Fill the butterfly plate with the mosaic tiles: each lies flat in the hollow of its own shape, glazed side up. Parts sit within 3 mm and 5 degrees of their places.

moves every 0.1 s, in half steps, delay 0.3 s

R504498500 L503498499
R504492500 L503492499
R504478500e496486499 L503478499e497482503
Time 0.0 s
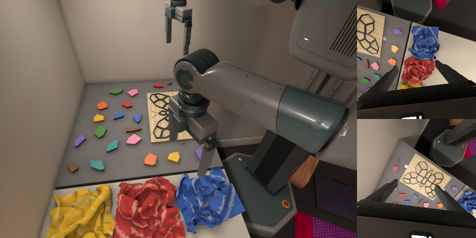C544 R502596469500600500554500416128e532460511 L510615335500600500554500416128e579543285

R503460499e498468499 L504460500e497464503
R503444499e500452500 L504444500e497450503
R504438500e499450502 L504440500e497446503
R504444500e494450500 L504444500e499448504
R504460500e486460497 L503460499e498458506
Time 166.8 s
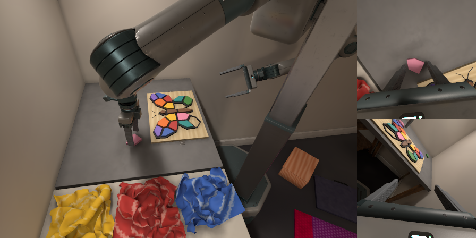C544 R572659491409541504474435571128e707589483 L457670397500600500511500599073e476545337

hold
hold
L502498501500500500481
hold
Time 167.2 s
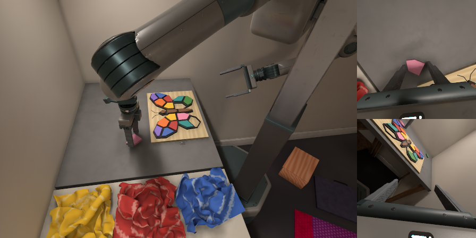C544 R572659491409541504474435571128e707589483 L457672397500600500511500599073e476547338

hold
hold
hold
L502498501500500500493
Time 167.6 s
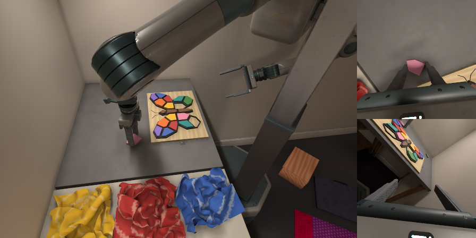C544 R572659491409541504474435571128e707589483 L457672397500600500511500599060e476547338

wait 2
L502476501
L505456504500498500500
L517436517500482500500
L534434534500460500500
L555450559500432500500
L570470575500410500500
L582488589500396500500
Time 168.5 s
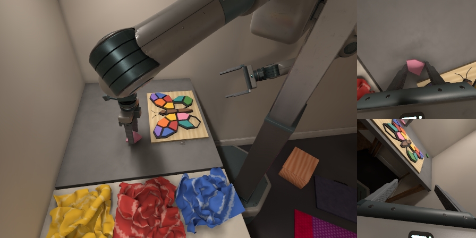C544 R572659491409541504474435571128e707589483 L457667398500600500509500600060e476544336

L586494594500390500500e495564543
L587496597500386500500e496572550
L589498598501384498500
L591498598501384498500
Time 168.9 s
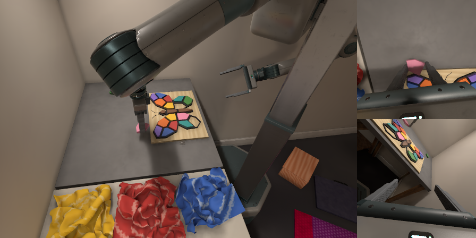C544 R572659491409541504474435571128e707589483 L467661408500600500467500594060e476547338

L591498598500384500500
L590496596498384499500
L592498596500384500500
L590498596500384500500
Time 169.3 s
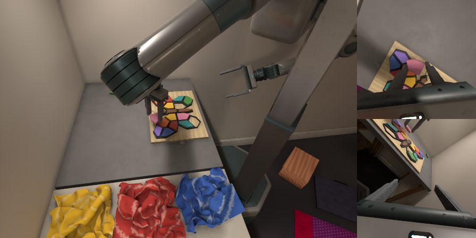C544 R572659491409541504474435571128e707589483 L481661424500600500417500556060e476560346

L590498596500386500500
L581498586500396500500
L568502575500412500500
L552508556500434500500
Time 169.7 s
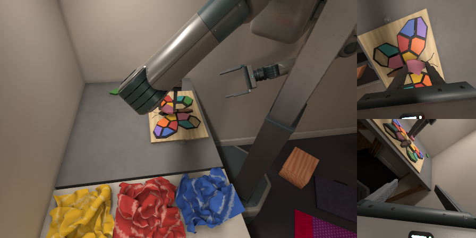C544 R572659491409541504474435571128e707589483 L495661439500600500400500495060e480577358

L537516537500454500500
L522518521500472500500
L511516511500484500500
L505510504
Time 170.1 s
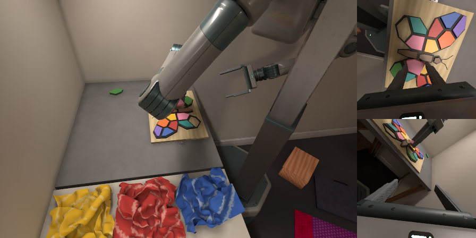C544 R572659491409541504474435571128e707589483 L507661452500600500416500446060e489592369

hold
hold
hold
hold
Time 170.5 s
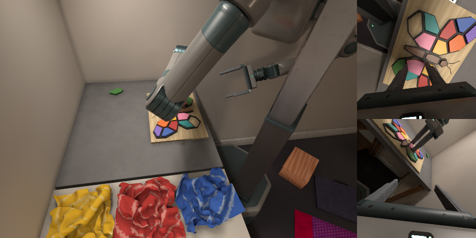C544 R572659491409541504474435571128e707589483 L509664455500600500423500436060e493596372

hold
hold
L501498498
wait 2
L501510498
L501520496
L501524496
L503518499
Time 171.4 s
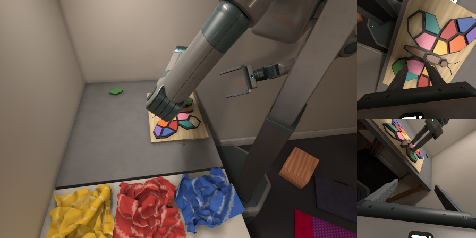C544 R572659491409541504474435571128e707589483 L509664455500600500424500435060e493596372

hold
hold
hold
hold
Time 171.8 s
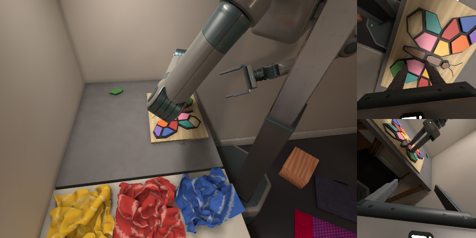C544 R572659491409541504474435571128e707589483 L509668454501600500424500436060e494597371

hold
L501500498500500500510
L501500498500500500505
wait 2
L500492500
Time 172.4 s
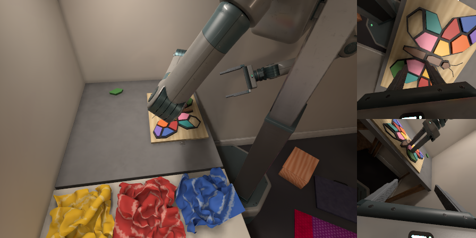C544 R572659491409541504474435571128e707589483 L509668454500600500424500435061e494597372

L500474500
L488466504
L466470511500502500500
L436484523500506500526
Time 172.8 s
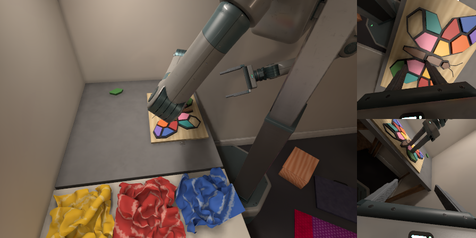C544 R572659491409541504474435571128e707589483 L509668454500600500424500436065e494597371

L406494533500510500500
L384498542500512500500
L372498546500512500500e447466540
L367498546502512501500
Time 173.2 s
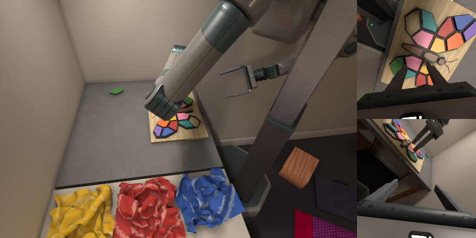C544 R573659491409541504474435571128e707589483 L505664456500600500423500436079e491595373

L367496546502512501500
L368496544502512501500
L370496545499512502500
L369498547501512503500
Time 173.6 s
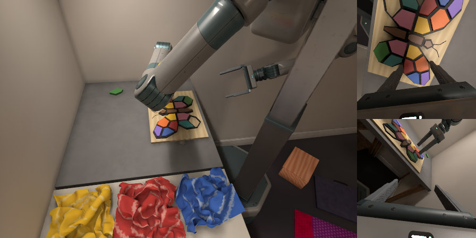C544 R572659491409541504474435571128e707589483 L485664463501600500419500442091e483590379

L367498546501512503500
L368496544501512503500
L368496544502512501500
L368496544499514502500
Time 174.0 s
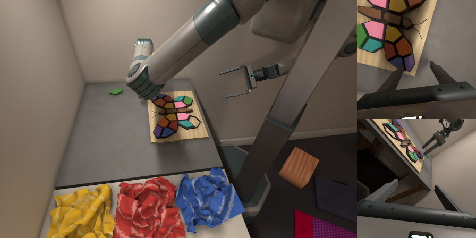C544 R572659491409541504474435571128e707589483 L464664470501600500415501447091e477586388

L370496545499514502500
L379502542499512502500
L394512537501510503500
L417522529501508503500
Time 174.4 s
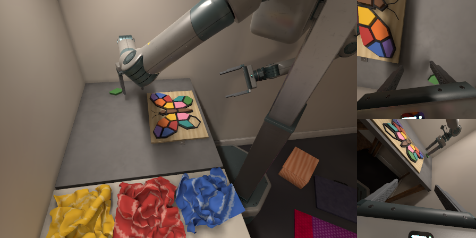C544 R572659491409541504474435571128e707589483 L442664477501600500412501453091e472581400

L442526519
L464524510
L483516504
L495508502
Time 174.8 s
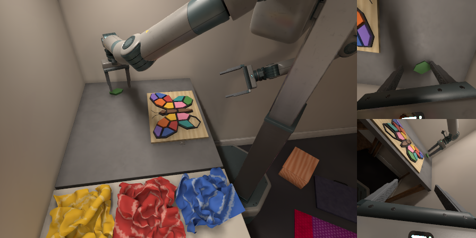C544 R572659491409541504474435571128e707589483 L424666484501600500409501459091e469576416

L498502499
L500500500
hold
hold
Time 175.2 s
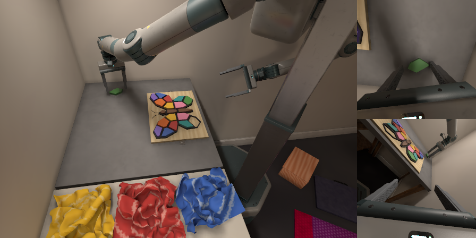C544 R572659491409541504474435571128e707589483 L420669486501600500408501460091e470576422

hold
L499508497
L497516497
L497520497
L500516500
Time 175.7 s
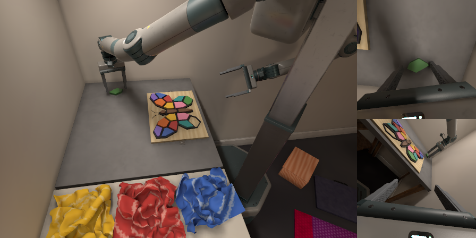C544 R572659491409541504474435571128e707589483 L419669486500600500408500460091e470576423

hold
hold
hold
L501498498500500500481
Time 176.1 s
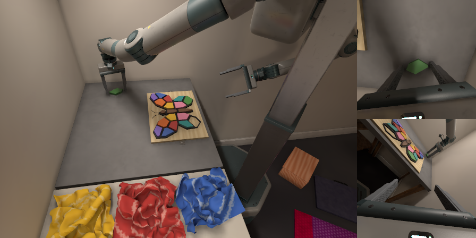C544 R572659491409541504474435571128e707589483 L419672485501600500408501460091e471576425

hold
hold
hold
L503494499500500500493
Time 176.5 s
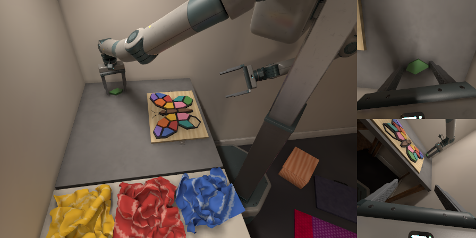C544 R572659491409541504474435571128e707589483 L419673486500600500408500460078e471576425

L503476499
L506456496500498500500
L522440487500492500500e482492440
L548436473500482500500e484500411
L583450454500472500500
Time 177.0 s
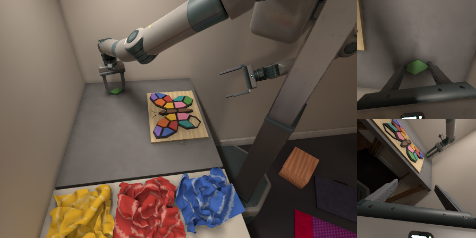C544 R572659491409541504474435571128e707589483 L419672486501600500408501460078e471576425

L610470441501462498500
L626488432501456498500
L633496430501454498500
L636498429499452497500
